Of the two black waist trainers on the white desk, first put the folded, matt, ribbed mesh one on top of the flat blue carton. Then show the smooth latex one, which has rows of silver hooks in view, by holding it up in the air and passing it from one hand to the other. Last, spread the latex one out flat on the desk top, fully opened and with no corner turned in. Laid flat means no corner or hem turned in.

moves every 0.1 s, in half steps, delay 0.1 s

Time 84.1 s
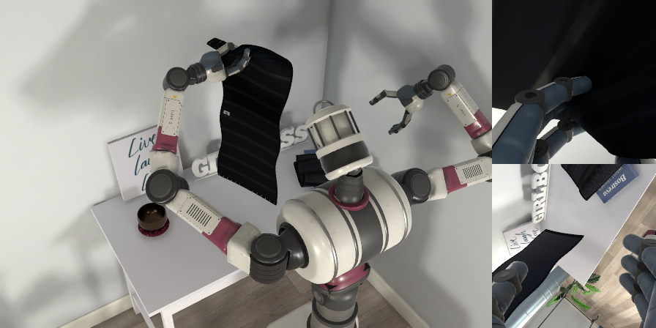C543 R611788623438576519561562451098t500441646i523557647m500557647r477557647e687791563 L492721612584494553473410533000t500506643i523507643m500490650r477512641e439769515

hold
hold
hold
hold
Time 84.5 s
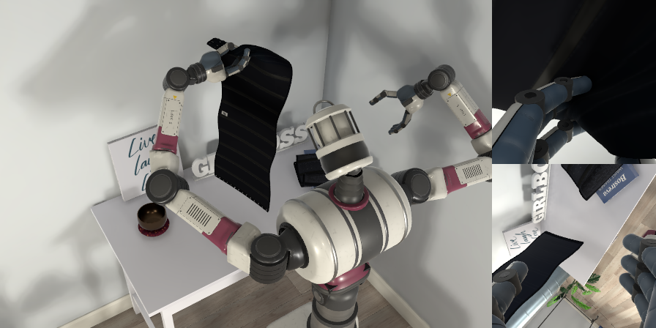C543 R611788623438576519561562451098t500441646i523557647m500557647r477557647e687791563 L492721612584494553473410533000t500506643i523507643m500490650r477512641e439769515

hold
hold
hold
hold
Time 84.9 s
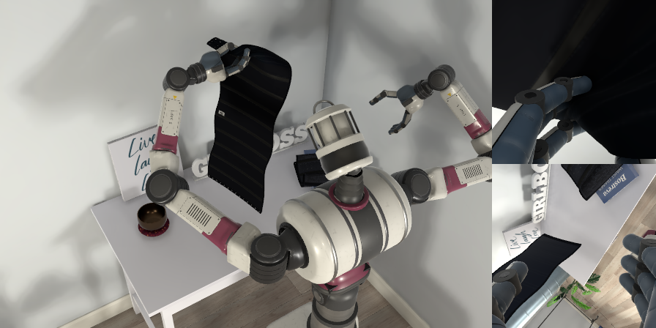C543 R611788623438576519561562451098t500441646i523557647m500557647r477557647e687791563 L492721612584494553473410533000t500506643i523507643m500490650r477512641e439769515

hold
hold
hold
hold
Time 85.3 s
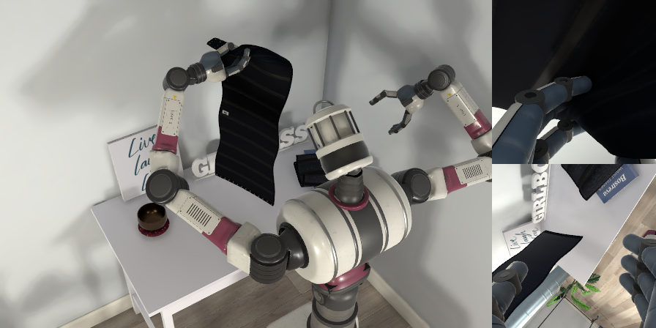C543 R611788623438576519561562451098t500441646i523557647m500557647r477557647e687791563 L492721612584494553473410533000t500506643i523507643m500490650r477512641e439769515

hold
hold
hold
hold
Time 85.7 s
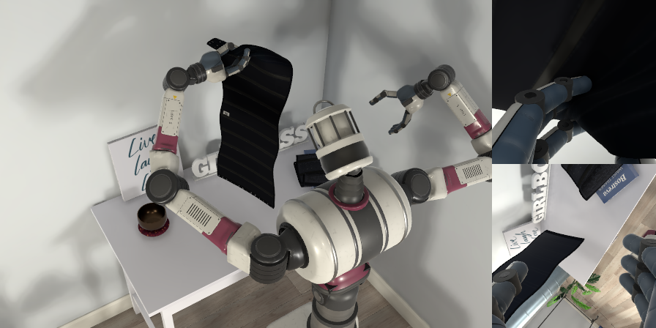C543 R611788623438576519561562451098t500441646i523557647m500557647r477557647e687791563 L492721612584494553473410533000t500506643i523507643m500490650r477512641e439769515

hold
hold
hold
hold
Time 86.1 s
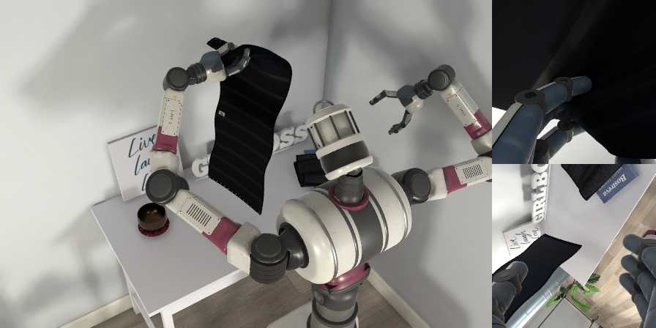C543 R611788623438576519561562451098t500441646i523557647m500557647r477557647e687791563 L492721612584494553473410533000t500506643i523507643m500490650r477512641e439769515

hold
hold
hold
hold
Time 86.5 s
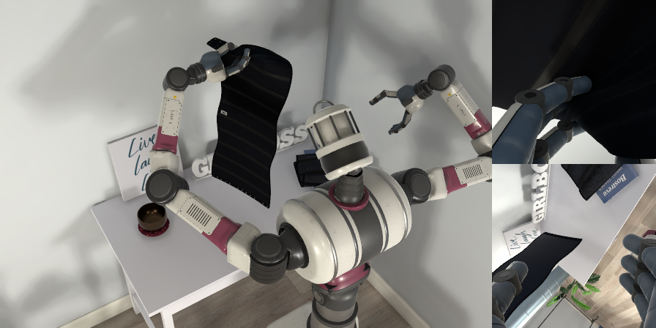C543 R611788623438576519561562451098t500441646i523557647m500557647r477557647e687791563 L492721612584494553473410533000t500506643i523507643m500490650r477512641e439769515

hold
hold
hold
hold
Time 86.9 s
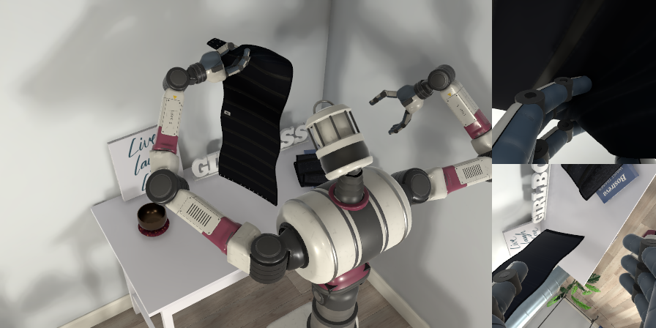C543 R611788623438576519561562451098t500441646i523557647m500557647r477557647e687791563 L492721612584494553473410533000t500506643i523507643m500490650r477512641e439769515

hold
hold
hold
hold
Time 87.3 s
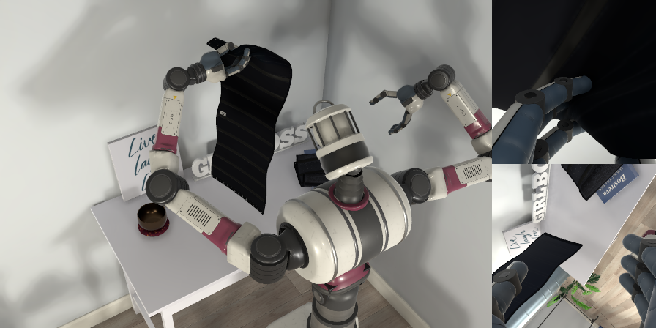C543 R611788623438576519561562451098t500441646i523557647m500557647r477557647e687791563 L492721612584494553473410533000t500506643i523507643m500490650r477512641e439769515

hold
hold
hold
hold
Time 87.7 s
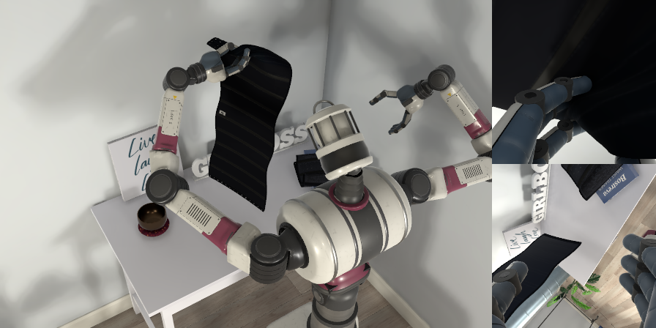C543 R611788623438576519561562451098t500441646i523557647m500557647r477557647e687791563 L492721612584494553473410533000t500506643i523507643m500490650r477512641e439769515

hold
hold
hold
hold
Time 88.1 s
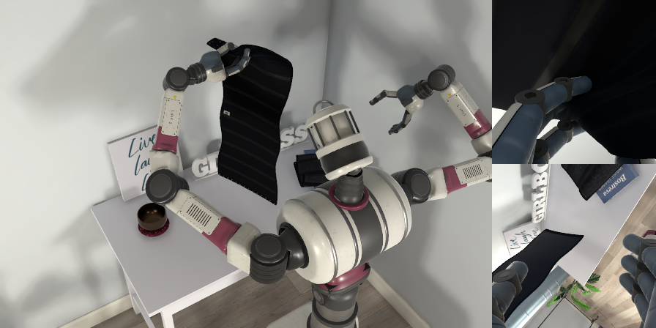C543 R611788623438576519561562451098t500441646i523557647m500557647r477557647e687791563 L492721612584494553473410533000t500506643i523507643m500490650r477512641e439769515

hold
hold
hold
hold
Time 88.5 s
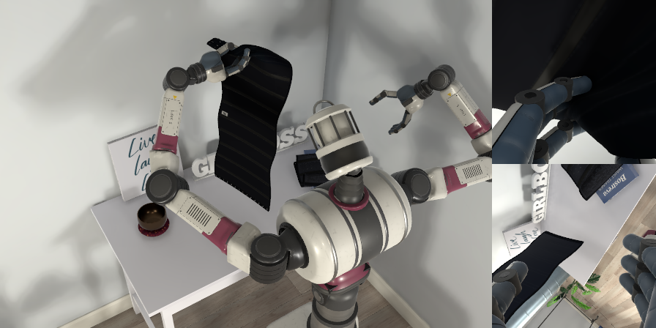C543 R611788623438576519561562451098t500441646i523557647m500557647r477557647e687791563 L492721612584494553473410533000t500506643i523507643m500490650r477512641e439769515

hold
hold
hold
hold
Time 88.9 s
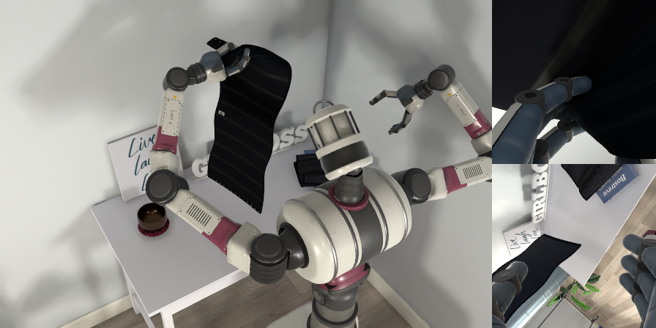C543 R611788623438576519561562451098t500441646i523557647m500557647r477557647e687791563 L492721612584494553473410533000t500506643i523507643m500490650r477512641e439769515

hold
hold
hold
hold
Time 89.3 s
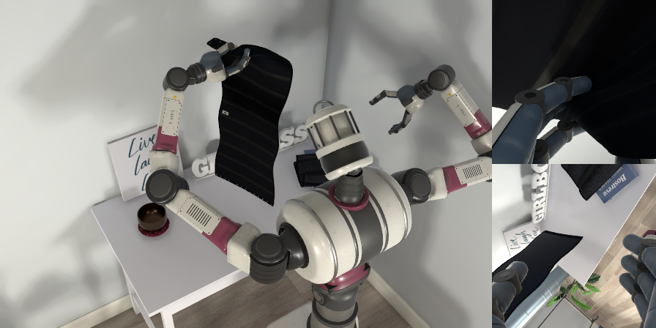C543 R611788623438576519561562451098t500441646i523557647m500557647r477557647e687791563 L492721612584494553473410533000t500506643i523507643m500490650r477512641e439769515

hold
hold
hold
hold
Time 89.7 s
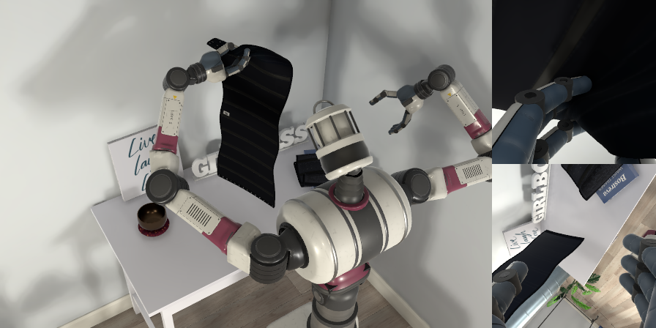C543 R611788623438576519561562451098t500441646i523557647m500557647r477557647e687791563 L492721612584494553473410533000t500506643i523507643m500490650r477512641e439769515

hold
hold
hold
hold
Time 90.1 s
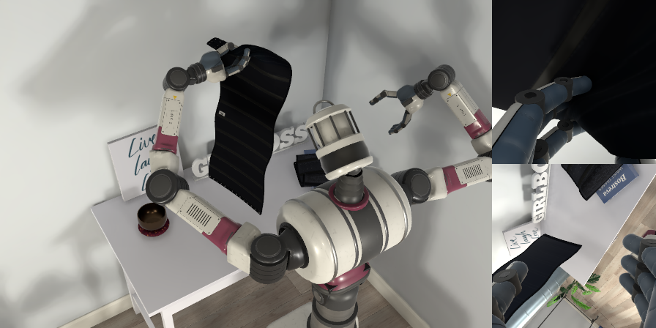C543 R611788623438576519561562451098t500441646i523557647m500557647r477557647e687791563 L492721612584494553473410533000t500506643i523507643m500490650r477512641e439769515

hold
hold
hold
hold
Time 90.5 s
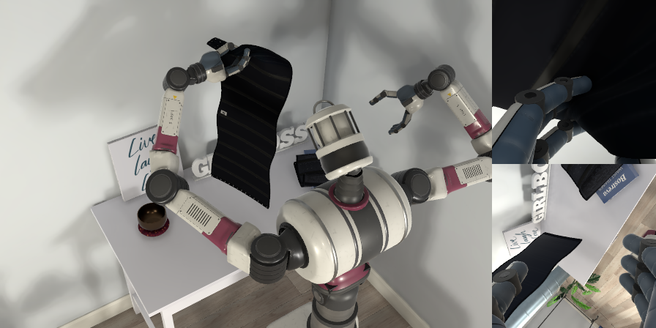C543 R611788623438576519561562451098t500441646i523557647m500557647r477557647e687791563 L492721612584494553473410533000t500506643i523507643m500490650r477512641e439769515

L502498495497504499500
L505498492494506496500
L507498489494506494500
L504500488494506494500
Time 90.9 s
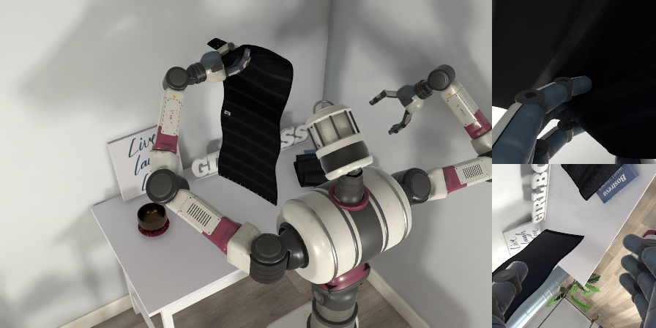C543 R611788623438576519561562451098t500441646i523557647m500557647r477557647e687791563 L492721611585494552472411536000t500506643i523507643m500490650r477512641e439769515

L499500485494506494500
L494498483494506494500
L489498481494504494500
L484498480494504496500
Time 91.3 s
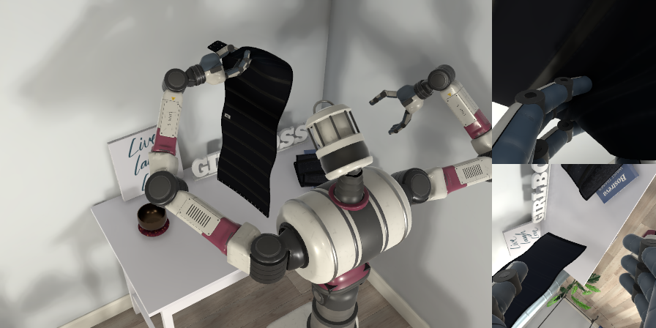C543 R611788623438576519561562451098t500441646i523557647m500557647r477557647e687791563 L492721608587493548470414542000t500506643i523508643m500490650r477512641e438770514

L487498481494506496500
L492498484494506494500
L500500487493506492500
L505500490494506494500
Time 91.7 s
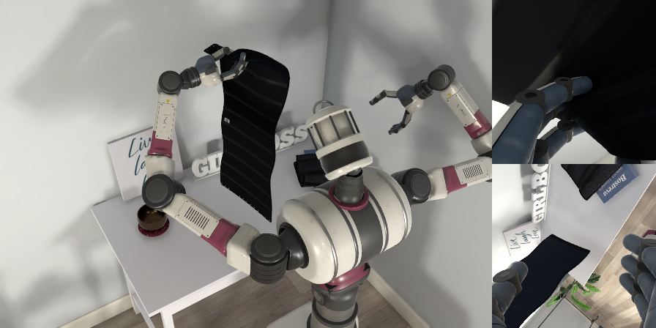C543 R611788623438576519561562451098t500441646i523557647m500557647r477557647e687791563 L490720604589492546468418547000t500506643i523508643m500490650r477512641e437771512

L506500494494504496500
L504498494496504495500
hold
hold
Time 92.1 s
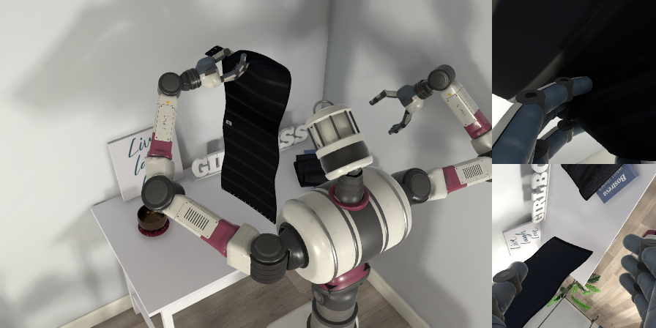C543 R611788623438576519561562451098t500441646i523557647m500557647r477557647e687791563 L490721603590490543466421552000t500506643i523508642m500490650r477512641e436772512

hold
hold
hold
hold
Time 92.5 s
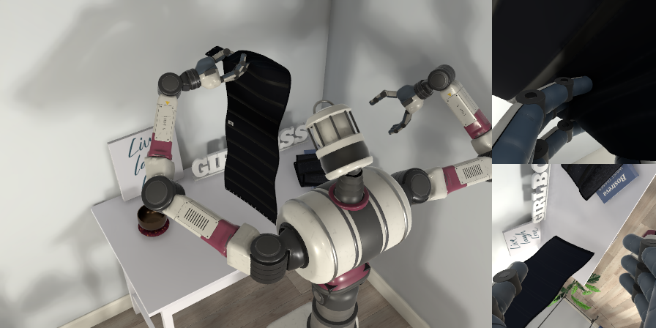C543 R611788623438576519561562451098t500441646i523557647m500557647r477557647e687791563 L490721602590490543466421552000t500506643i523508642m500490650r477512641e436772512

hold
hold
hold
hold
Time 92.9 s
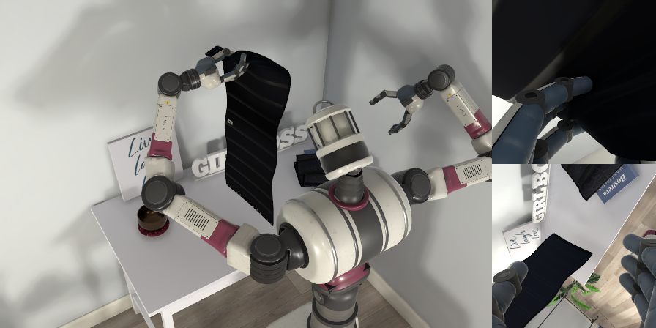C543 R611788623438576519561562451098t500441646i523557647m500557647r477557647e687791563 L490721603590490543466421552000t500506643i523508642m500490650r477512641e436772512

hold
hold
hold
hold
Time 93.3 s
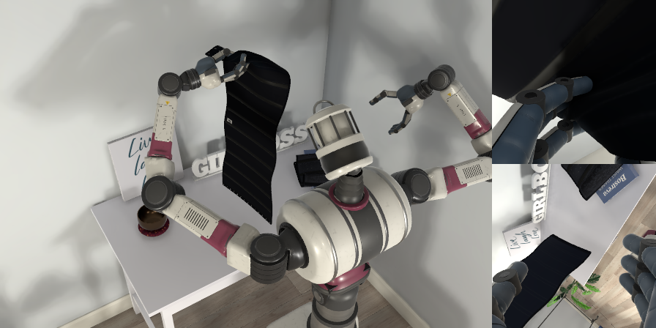C543 R611788623438576519561562451098t500441646i523557647m500557647r477557647e687791563 L490721603590490543466421552000t500506643i523508642m500490650r477512641e436772512

hold
hold
hold
hold
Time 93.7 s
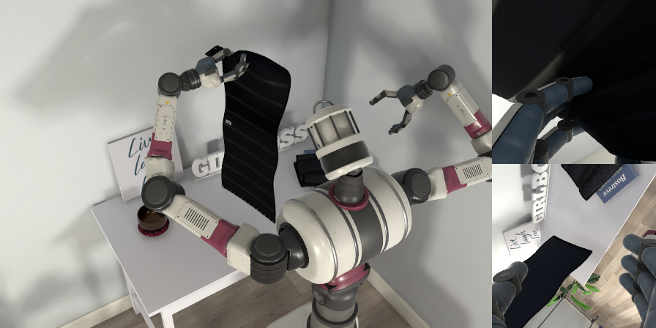C543 R611788623438576519561562451098t500441646i523557647m500557647r477557647e687791563 L490721603590490543466421552000t500506643i523508642m500490650r477512641e436772512

hold
hold
hold
hold
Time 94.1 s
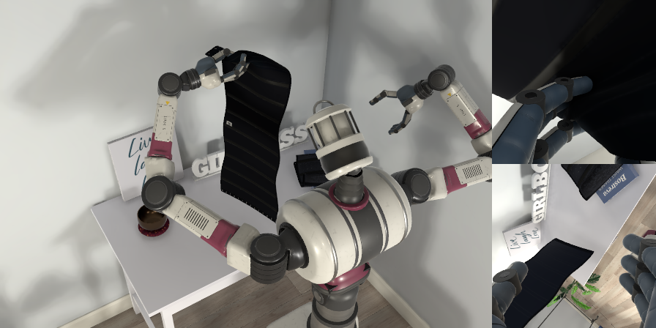C543 R611788623438576519561562451098t500441646i523557647m500557647r477557647e687791563 L490721603590490543466421552000t500506643i523508642m500490650r477512641e436772512

hold
hold
hold
hold
